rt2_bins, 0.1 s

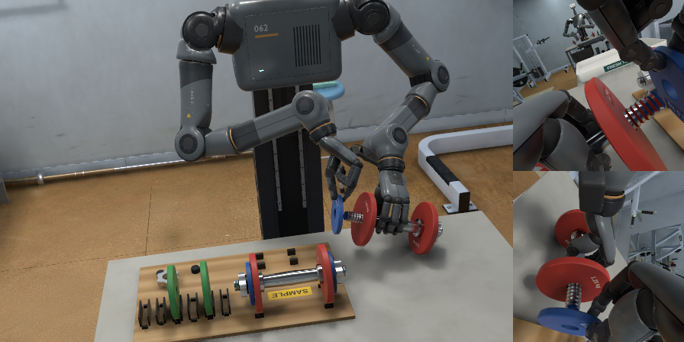R 460 53 1022, 44 -30 -85, 37 92 -13, 0, tips 16 35 123, 24 54 124, 6 45 64, -14 43 56. L 468 147 925, 21 -30 -93, -98 -9 -20, 7, tips 16 -34 122, 24 -57 124, 6 -58 123, -14 -64 121. Base. Camera 1742 -212 1775, -89 5 -46, 11 99 -9

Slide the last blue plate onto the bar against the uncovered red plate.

0 128 129 127 122 129 128 255 128 128 128 128 128 128 128 128 128 128 128 128 128 128 128 128 128 128 255 128 128 128 128 128 128 128 128 128 128 128 128 128 128 128
